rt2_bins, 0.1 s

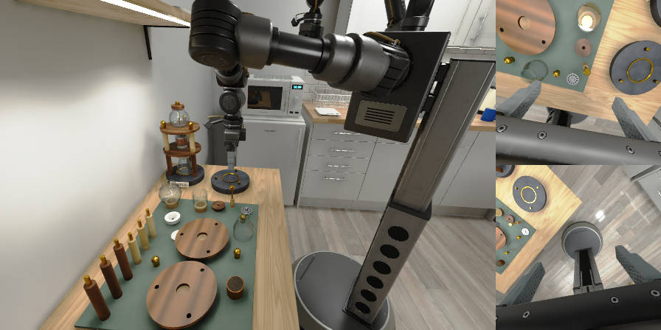R 385 -39 1326, 0 0 -100, 0 -100 0, 110. L 437 358 1003, 0 0 -100, 59 -81 0, 110. Base. Camera -37 895 1361, 53 -71 -47, -79 -61 3

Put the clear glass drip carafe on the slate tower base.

0 128 128 128 128 128 128 0 119 135 131 128 128 128 0 128 128 128
